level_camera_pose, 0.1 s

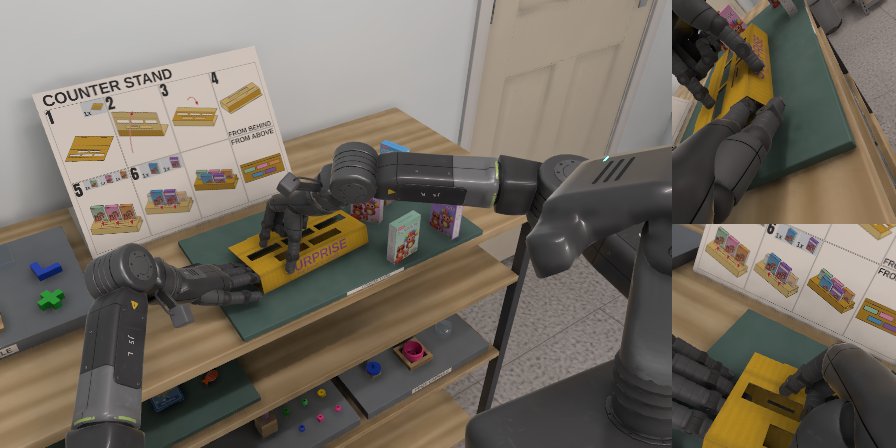R -100 642 772, -28 94 -20, -60 -1 80, 47, tips 15 1 126, 16 83 129, 7 43 70, -10 41 61, -21 39 55. L -189 713 673, 8 99 10, -68 13 -72, 32, tips 55 -104 75, 27 -144 94, 4 -157 97, -17 -146 96, -39 -120 88. Base. Camera 697, 0 60 80, 100 0 0
R475660443472594480440499580047t500500500i500500500m500500500r500500500l500500500 L453678418508599510432513428032t500500500i500500500m500500500r500500500l500500500 B500500500

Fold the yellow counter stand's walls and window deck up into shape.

R474662443469594483440495580068t500489498i499525494m500500504r500500505l500500503 L453679418504600504430506428016i500503503m503520518r500511511l499497497
